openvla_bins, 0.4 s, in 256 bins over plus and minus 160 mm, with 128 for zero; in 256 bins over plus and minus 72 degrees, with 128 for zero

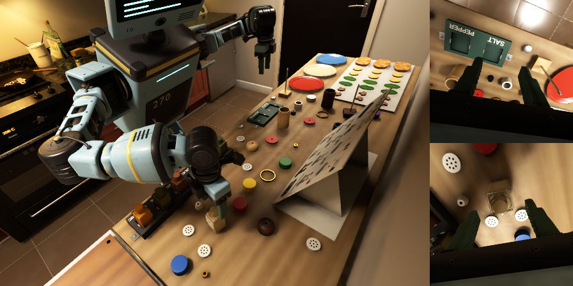R -3 168 626, 11 76 64, 60 46 -65, 69. L 228 -342 1058, 12 76 64, 55 -58 60, 55. Base. Camera 1479, -10 -76 -64

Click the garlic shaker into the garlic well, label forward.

129 146 144 128 129 129 159 128 128 128 128 128 128 127 128 128 128
